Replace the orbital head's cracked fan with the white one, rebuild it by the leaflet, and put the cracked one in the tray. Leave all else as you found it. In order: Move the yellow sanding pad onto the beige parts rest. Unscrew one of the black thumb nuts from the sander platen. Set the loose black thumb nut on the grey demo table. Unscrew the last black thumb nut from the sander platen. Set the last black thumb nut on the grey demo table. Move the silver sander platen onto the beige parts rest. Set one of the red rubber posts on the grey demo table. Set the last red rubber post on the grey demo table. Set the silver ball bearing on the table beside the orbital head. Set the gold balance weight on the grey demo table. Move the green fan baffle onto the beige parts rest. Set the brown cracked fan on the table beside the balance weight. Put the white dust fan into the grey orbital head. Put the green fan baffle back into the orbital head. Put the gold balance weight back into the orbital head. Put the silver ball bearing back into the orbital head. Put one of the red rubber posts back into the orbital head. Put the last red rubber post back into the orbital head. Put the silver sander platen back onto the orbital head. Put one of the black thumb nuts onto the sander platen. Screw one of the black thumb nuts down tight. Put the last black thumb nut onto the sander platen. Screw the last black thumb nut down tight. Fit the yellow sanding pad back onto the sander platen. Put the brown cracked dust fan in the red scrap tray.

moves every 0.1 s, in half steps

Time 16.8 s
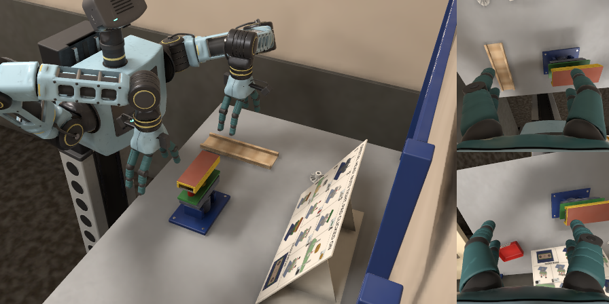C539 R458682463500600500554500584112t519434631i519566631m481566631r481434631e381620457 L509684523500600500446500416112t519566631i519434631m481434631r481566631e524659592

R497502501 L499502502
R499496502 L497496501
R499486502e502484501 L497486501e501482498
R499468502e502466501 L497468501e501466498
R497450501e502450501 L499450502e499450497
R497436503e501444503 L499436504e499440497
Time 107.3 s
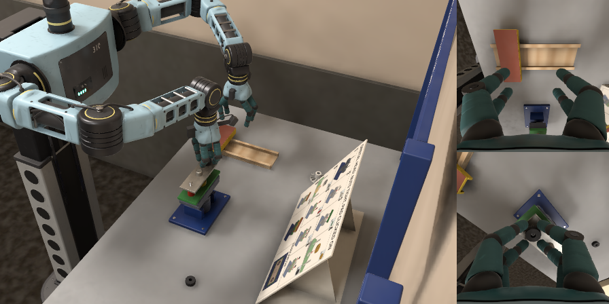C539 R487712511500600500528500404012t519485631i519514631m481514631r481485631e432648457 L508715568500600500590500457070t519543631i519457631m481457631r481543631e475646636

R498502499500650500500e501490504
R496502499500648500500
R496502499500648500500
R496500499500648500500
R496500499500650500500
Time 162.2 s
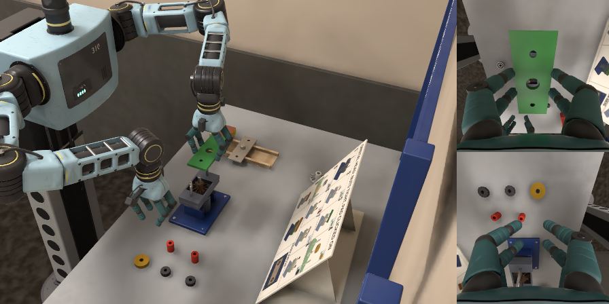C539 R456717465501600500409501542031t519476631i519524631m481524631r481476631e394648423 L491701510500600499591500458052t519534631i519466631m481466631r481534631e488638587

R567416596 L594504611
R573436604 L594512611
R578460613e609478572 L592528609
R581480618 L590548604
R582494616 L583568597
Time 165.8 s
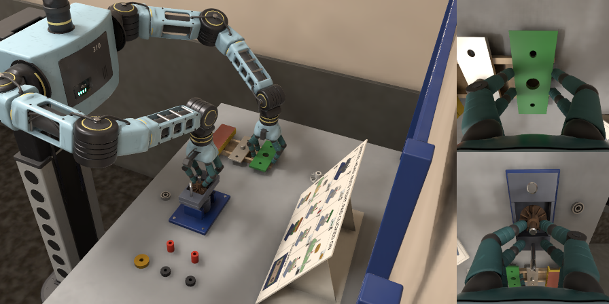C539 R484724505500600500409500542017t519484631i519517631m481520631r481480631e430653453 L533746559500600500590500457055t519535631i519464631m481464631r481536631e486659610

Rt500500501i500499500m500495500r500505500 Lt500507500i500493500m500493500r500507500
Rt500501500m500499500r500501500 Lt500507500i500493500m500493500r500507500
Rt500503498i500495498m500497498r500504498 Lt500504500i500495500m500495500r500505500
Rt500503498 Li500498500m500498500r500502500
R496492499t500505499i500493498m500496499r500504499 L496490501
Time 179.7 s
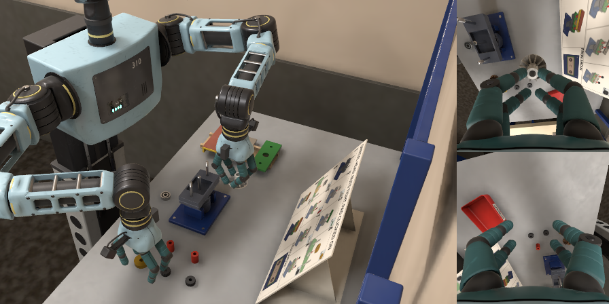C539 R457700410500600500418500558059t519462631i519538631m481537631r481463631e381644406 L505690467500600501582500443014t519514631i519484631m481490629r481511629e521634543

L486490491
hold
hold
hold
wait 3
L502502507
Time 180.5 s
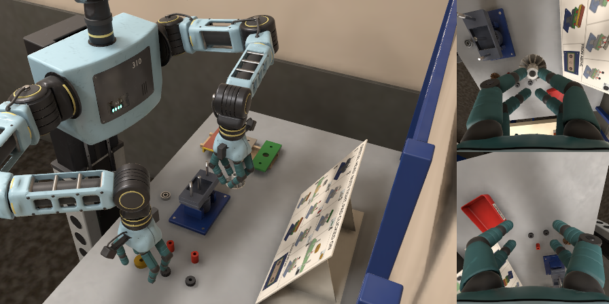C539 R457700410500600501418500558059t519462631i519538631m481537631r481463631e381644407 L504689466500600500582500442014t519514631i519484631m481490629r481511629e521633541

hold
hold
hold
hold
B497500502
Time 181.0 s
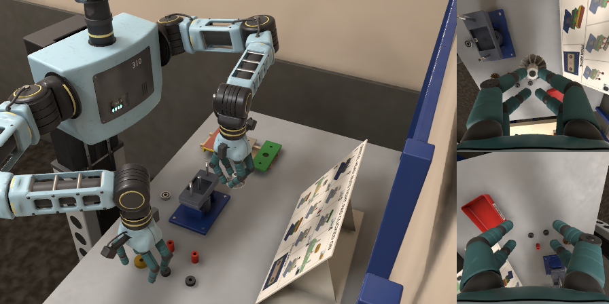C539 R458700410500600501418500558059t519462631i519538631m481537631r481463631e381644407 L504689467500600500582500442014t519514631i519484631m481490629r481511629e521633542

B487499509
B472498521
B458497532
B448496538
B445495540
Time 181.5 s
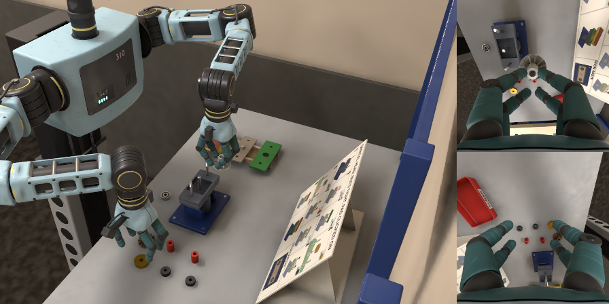C539 R452700426500600500413500549059t519462631i519538631m481537631r481463631e377644413 L493689486500600500587500451014t519514631i519484631m481490629r481511629e505633559

Lt500497499i500507497 B448495538
B458496531
B473498520
B489499508
hold
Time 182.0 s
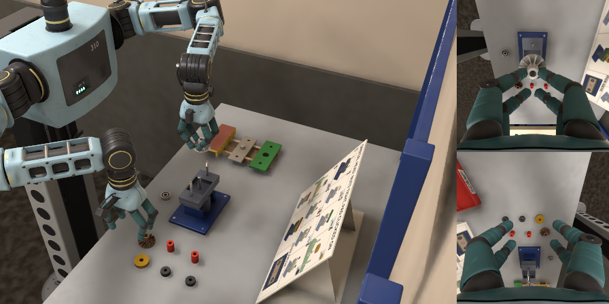C539 R447700437500600500409500542059t519462631i519538631m481537631r481463631e373644419 L482689500500600500591499458014t519515631i519485631m481490629r481511629e486633577

hold
hold
hold
hold
hold
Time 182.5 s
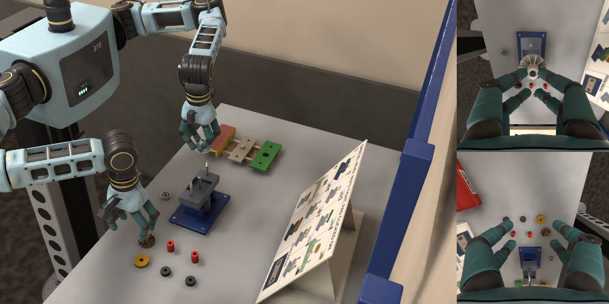C539 R447700436500600500409500542059t519462631i519538631m481537631r481463631e373644419 L483689500500600500591500458014t519515631i519485631m481490629r481511629e486633577

hold
L500506500
L492522493
L483542488
L480560483500502500500
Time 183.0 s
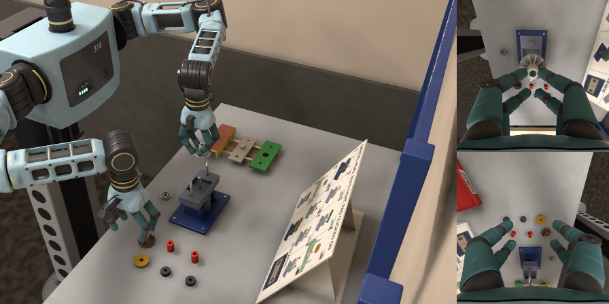C539 R447700436500600500409500542059t519462631i519538631m481537631r481463631e373644419 L482693498500600500591500458014t519515631i519485631m481490629r481511629e486634575

L482570484
L489576490
L493574496
R499500504 L496568501
L497558503
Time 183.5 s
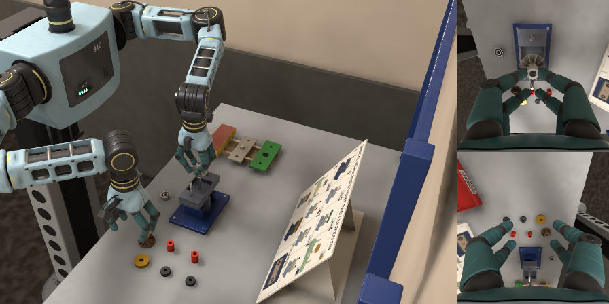C539 R447700436500600500409500542059t519462631i519538631m481537631r481463631e373644419 L480708496500600500590500457014t519515631i519485631m481490629r481511629e486641572

L497538503
hold
hold
hold
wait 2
L499504502
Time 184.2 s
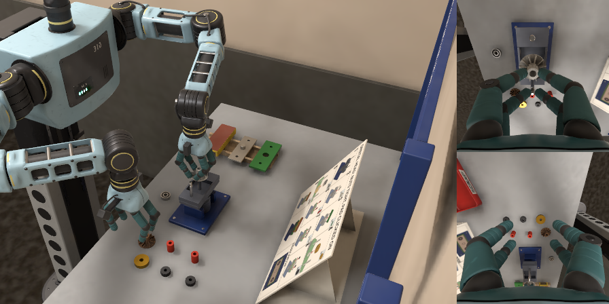C539 R447700436500600500409500542059t519462631i519538631m481537631r481463631e373644419 L480711496500600500590500457014t519515631i519485631m481490629r481511629e486643571

L497506501
L497510501
L499512504
L499514504
L499516504
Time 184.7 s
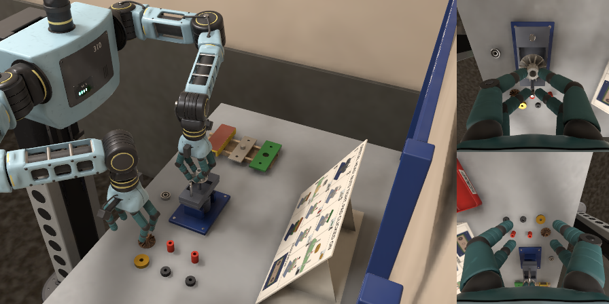C539 R447700436500600500409500542059t519462631i519538631m481537631r481463631e373644419 L480713496500600500590500457014t519515631i519485631m481490629r481511629e486644571

L499516504
L499516504
L499516504
L499516502
L499516502
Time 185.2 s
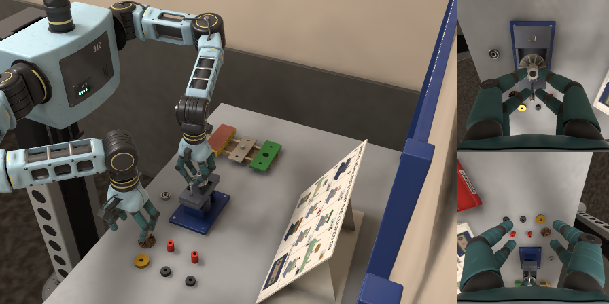C539 R447700436500600500409500542059t519462631i519538631m481537631r481463631e373644419 L480716496500600500590500457014t519515631i519485631m481490629r481511629e486645571

L499516504
L499516504
L499516504
L499516502
L499516502
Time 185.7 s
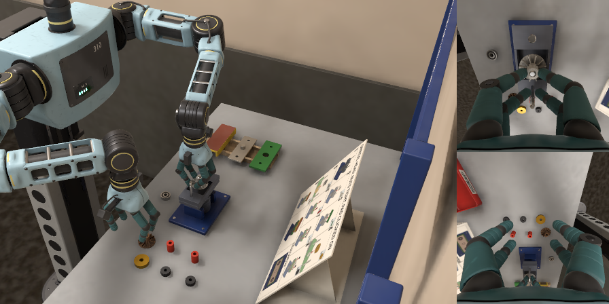C539 R447700436500600500409500542059t519462631i519538631m481537631r481463631e373644419 L480719496500600500590500457014t519515631i519485631m481490629r481511629e486647571

L499516504
L499516504
L499516504
L499516504
L499516504
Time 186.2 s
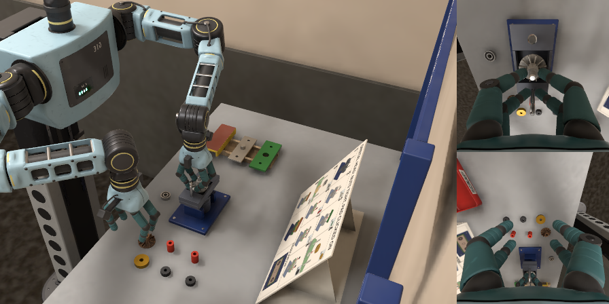C539 R447700436500600500409500542059t519462631i519538631m481537631r481463631e373644419 L480722496500600500590500457014t519515631i519485630m481490629r481511629e486648570

L499516504
L499516502
L499514502
L499510502
hold
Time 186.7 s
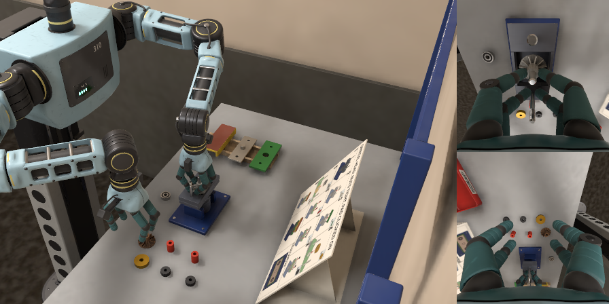C539 R447700436500600500409500542059t519462631i519538631m481537631r481463631e373644419 L480725496500600500590500457014t519515631i519485630m481490629r481511629e486650570

hold
Lt500498500i500503499
L499502502t500499500i500499500
Lt500502500i500498500m500498500r500502500
L497496501t500504500i500496500m500495500r500505500
L497478503t500511500i500489500m500487501r500512501
L499454504t500523500i500477501m500475502r500524502
L501426504t500525500i500476501m500471502r500527502
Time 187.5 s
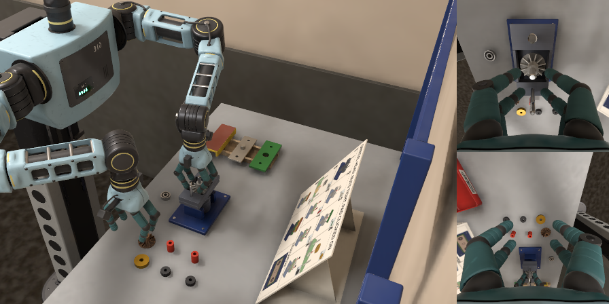C539 R447700436500600501409500542059t519462631i519538631m481537631r481463631e373644419 L480720496500600500590500457044t519531631i519470631m481475631r481526631e486648570

L503408509m500477501r500522501
L520408528
L543424554r500507500
L568450582r500503500
L585476600
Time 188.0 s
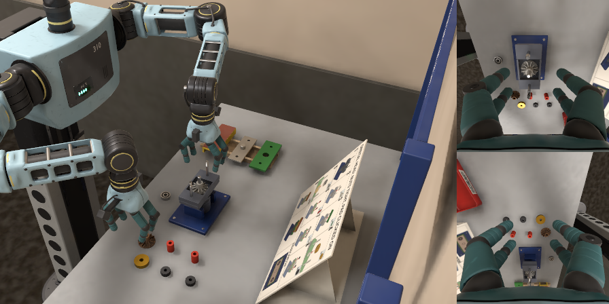C539 R447700436500600501409500542059t519462631i519538631m481537631r481463631e373644419 L487705504500600499590500457071t519544631i519457632m481457631r481543631e488641579

L594494609
L596508612
L594524611e503506594
L590540610e499512586
L587556605e496520575
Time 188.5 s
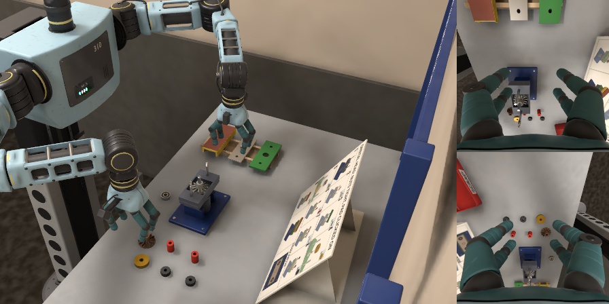C539 R447700436500600501409500542059t519462631i519538631m481537631r481463631e373644419 L506708526500600499590500457071t519544631i519457632m481457631r481543631e490642599

Re506502500 L584570602e494528561
L582580597e494532551
L580584596e492532544
L578584594
L577584591
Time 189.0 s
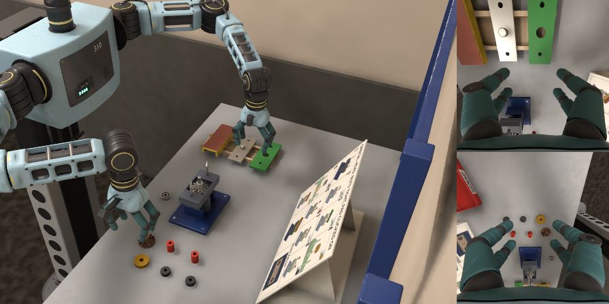C539 R447700436500600500409500542059t519462631i519538631m481537631r481463631e373645419 L523724545499600500590501457071t519544631i519457632m481457631r481544631e488648610

L570580587
L563570576
L546552558
L532534538
L514518522
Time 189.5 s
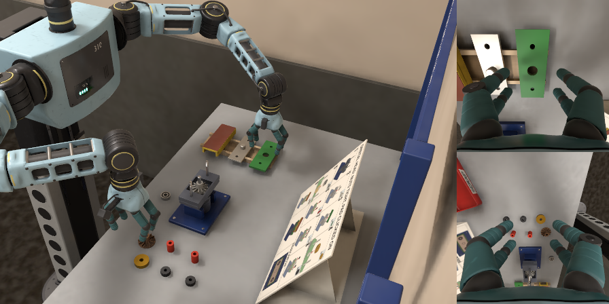C539 R447700436500600500409500542059t519462631i519538631m481537631r481463631e373645419 L533735558499600500590501457071t519544631i519457632m481457631r481544631e487654613

L506508508
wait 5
L498500499
hold
hold
hold
L496514501
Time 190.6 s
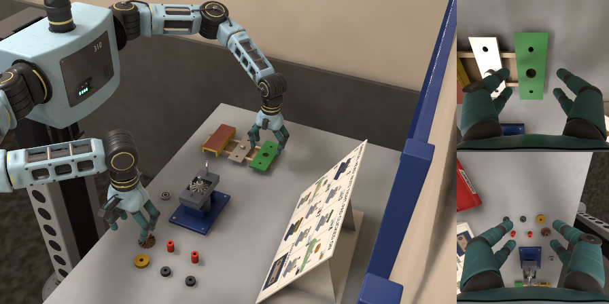C539 R447700436500600500409500542059t519462631i519538631m481537631r481463631e373645419 L534736558500600500590500457071t519544631i519457632m481457631r481544631e487654613

L496528501
L495542503
L495546503
L495544503
L495538503
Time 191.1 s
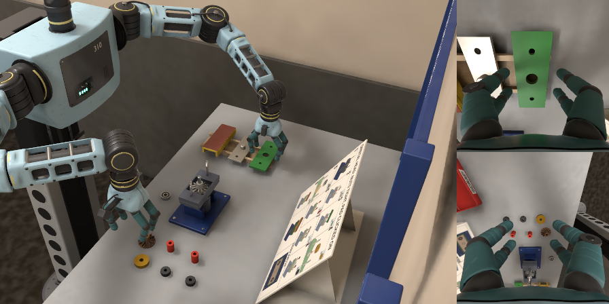C539 R447700436500600500409500542059t519462631i519538631m481537631r481463631e373645419 L533743559500600500590500457071t519544631i519457632m481457631r481544631e487657611

L496524501
hold
hold
hold
hold
Rt500512500i500488500m500489500r500511500 Lt500488500i500511500m500511500r500488500
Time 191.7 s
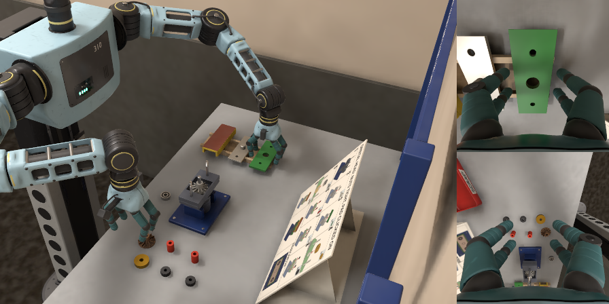C539 R447700436500600500409500542059t519462631i519538631m481537631r481463631e373645419 L533746559500600500590500457071t519544631i519457632m481457631r481543631e487658611

Rt500505499i500492499m500492499r500508499
Rt500504500i500496500m500496500r500504500 Lt500488500i500511500m500511500r500488500
Rt500505500i500495500m500495500r500505500 Lt500499500i500502500m500502500r500498500
Rt500504500m500496500r500504500 Lt500492499i500513498m500513498r500488498
Rt500505500 Lt500485496i500525494m500525494r500476494
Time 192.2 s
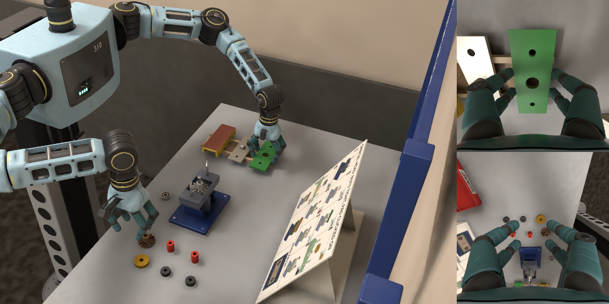C539 R447700436500600500409500542039t519472631i519528631m481528631r481472631e373645419 L533746559500600500590500457053t519534631i519464632m481465631r481535631e487658611

Rt500505499i500492499m500492498r500508498 Lt500480495i500531491m500531491r500470491
Rt500512497i500482495m500481495r500519495
R498512506t500504499i500494499m500494499r500506499 L497488501
R496532513t500497501i500504501m500504501r500496501 L497466501
R494560525 L496438499
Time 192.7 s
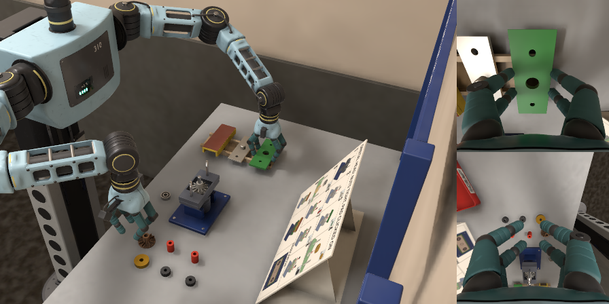C539 R447703437500600500409500542027t519477630i519521630m481520630r481480630e373645419 L533743559500600500590500457052t519533631i519465631m481466631r481534631e487658612

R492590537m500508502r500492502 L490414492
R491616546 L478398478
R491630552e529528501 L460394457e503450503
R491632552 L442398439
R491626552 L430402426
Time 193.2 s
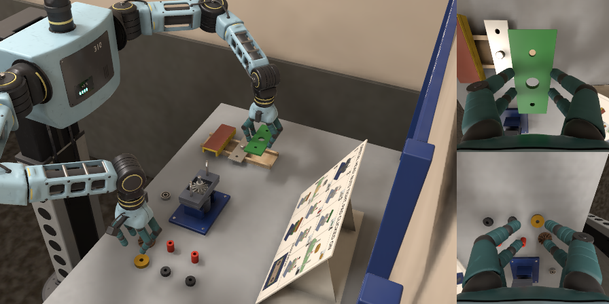C539 R446726446499600500409499542035t519474631i519526631m481526631r481474631e377650419 L527723551501600500590499457052t519533631i519465631m481466631r481534631e487649615

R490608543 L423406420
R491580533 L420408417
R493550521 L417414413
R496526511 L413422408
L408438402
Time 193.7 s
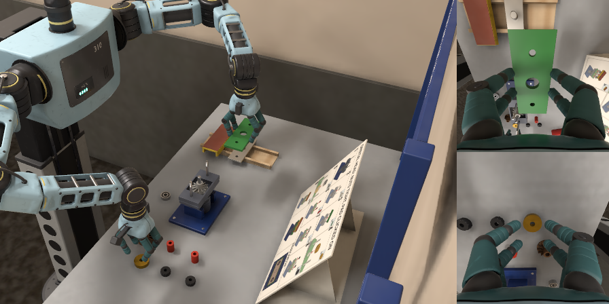C539 R445739452500600500409500542035t519474631i519526631m481526631r481474631e382656420 L511705534501600500590499457052t519533631i519465631m481466631r481534631e489642608

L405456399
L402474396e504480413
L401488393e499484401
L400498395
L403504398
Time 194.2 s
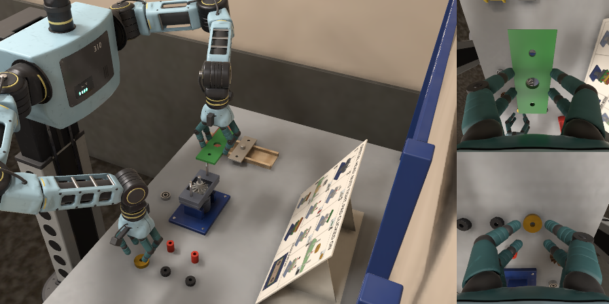C539 R445739451500600500409500542035t519474631i519526631m481526631r481474631e382656420 L492701512500600501590500457052t519533631i519465631m481466631r481534631e489638590

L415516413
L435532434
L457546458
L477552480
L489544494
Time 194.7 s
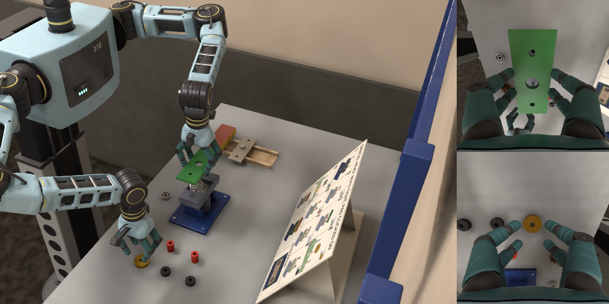C539 R445739451500600500409500542035t519474631i519526631m481526631r481474631e382656420 L482708500500600501590500457052t519533631i519465631m481466631r481534631e487641576

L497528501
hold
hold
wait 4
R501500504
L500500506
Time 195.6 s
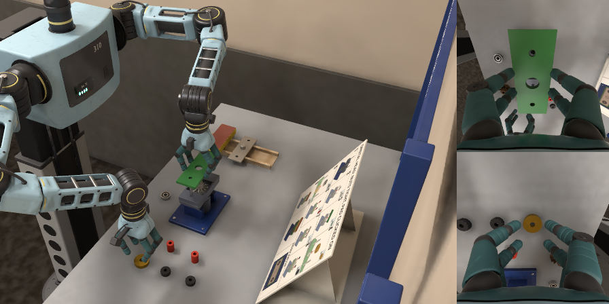C539 R445739451500600500409500542035t519474631i519526631m481526631r481474631e382656420 L482710500500600500590500457052t519533631i519465631m481466631r481534631e487642576

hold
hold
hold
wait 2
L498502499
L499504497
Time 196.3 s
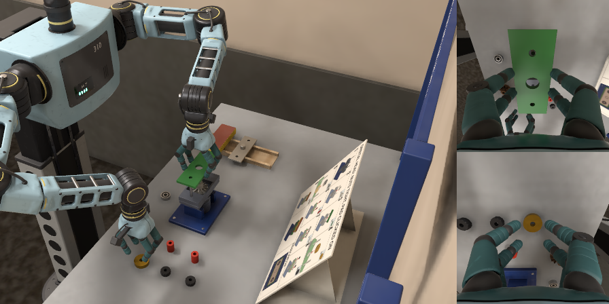C539 R445739452500600500409500542035t519474631i519526631m481526631r481474631e382656420 L482710501500600500590500457052t519533631i519465631m481466631r481534631e488642576

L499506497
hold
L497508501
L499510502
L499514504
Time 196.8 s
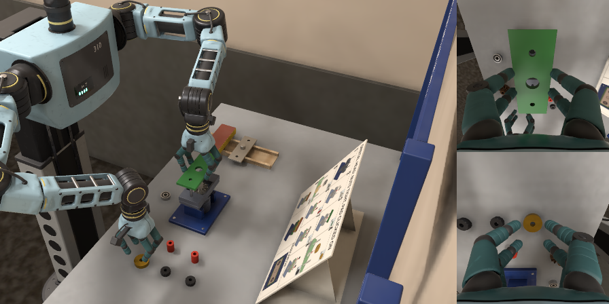C539 R445739452500600500409500542035t519474631i519526631m481526631r481474631e382656420 L482712500500600500590500457052t519533631i519465631m481466631r481534631e487643575

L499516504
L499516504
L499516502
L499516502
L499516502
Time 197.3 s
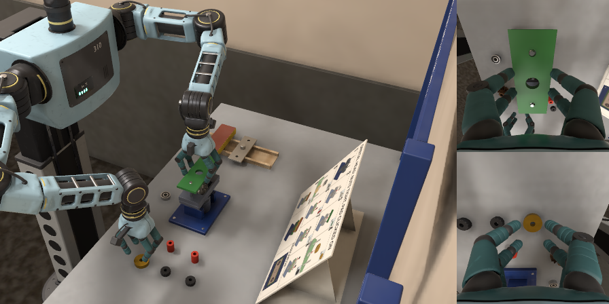C539 R445739452500600500409500542035t519474631i519526631m481526631r481474631e382656420 L482715500500600500590500457052t519533631i519465631m481466631r481534631e487644575

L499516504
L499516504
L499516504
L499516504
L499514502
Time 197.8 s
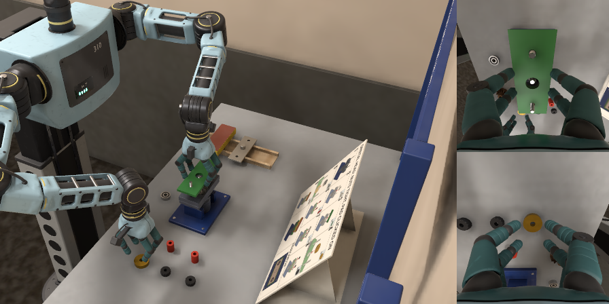C539 R445739452500600500409500542035t519474631i519526631m481526631r481474631e382656420 L482718500500600500590500457052t519533631i519465631m481466631r481534631e487646575

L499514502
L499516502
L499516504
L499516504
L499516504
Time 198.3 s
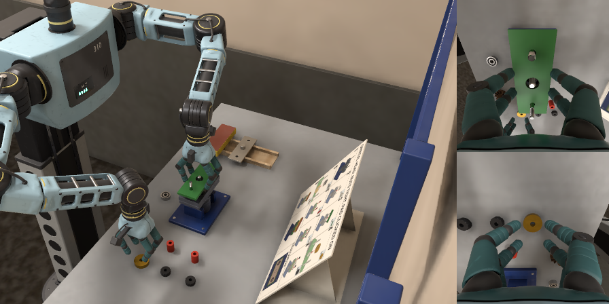C539 R445739452500600500409500542035t519474631i519526631m481526631r481474631e382656420 L482721500500600500590500457052t519533631i519465631m481466631r481534631e487647574

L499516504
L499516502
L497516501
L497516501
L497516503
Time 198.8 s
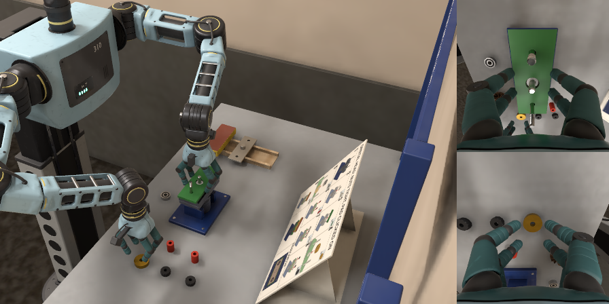C539 R445739452500600500409500542035t519474631i519526631m481526631r481474631e382656420 L482724500500600500590500457052t519533631i519465631m481466631r481534631e487649574

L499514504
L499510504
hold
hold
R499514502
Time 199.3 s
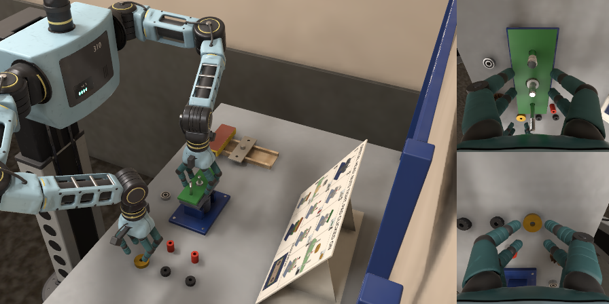C539 R445739452500600500409500542035t519474631i519526631m481526631r481474631e382656420 L482725500500600500590500457052t519533631i519465631m481466631r481534631e487650574

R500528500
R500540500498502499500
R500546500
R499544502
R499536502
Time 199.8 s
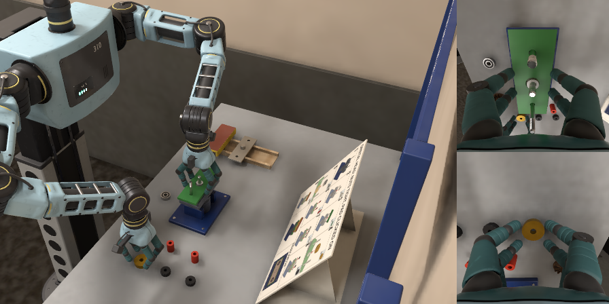C539 R445747451500600500410500543035t519474631i519526631m481526631r481474631e384658421 L482725500500600500590500457052t519533631i519465631m481466631r481534631e487650574

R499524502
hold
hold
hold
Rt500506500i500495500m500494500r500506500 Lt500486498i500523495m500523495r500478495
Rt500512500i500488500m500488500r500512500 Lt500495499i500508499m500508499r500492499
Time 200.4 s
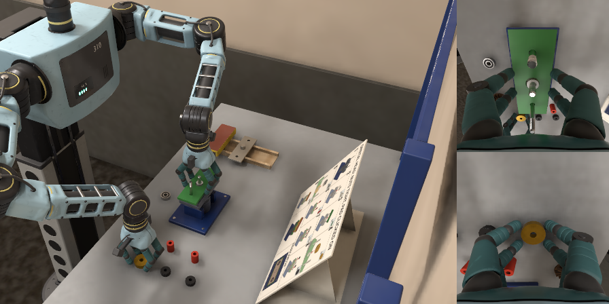C539 R445749451500600500410500543031t519477631i519524631m481524631r481476631e385660421 L482725500500600500590500457052t519533631i519465631m481466631r481534631e487650574

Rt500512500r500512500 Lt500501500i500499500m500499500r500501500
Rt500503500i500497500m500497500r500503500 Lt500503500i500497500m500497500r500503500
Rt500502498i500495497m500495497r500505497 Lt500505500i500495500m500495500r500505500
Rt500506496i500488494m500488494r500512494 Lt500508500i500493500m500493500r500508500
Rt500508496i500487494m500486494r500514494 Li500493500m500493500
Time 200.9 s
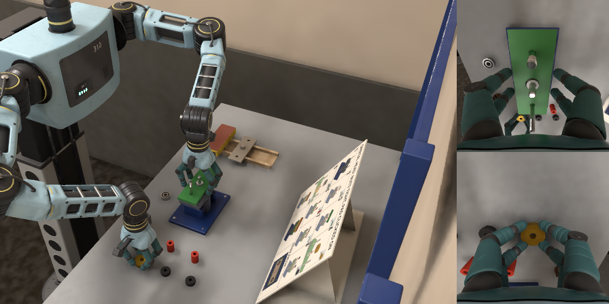C539 R445749451500600500410500543016t519484630i519516630m481516630r481484630e385660421 L482726500500600500590500457065t519540631i519459631m481460631r481540631e487650574

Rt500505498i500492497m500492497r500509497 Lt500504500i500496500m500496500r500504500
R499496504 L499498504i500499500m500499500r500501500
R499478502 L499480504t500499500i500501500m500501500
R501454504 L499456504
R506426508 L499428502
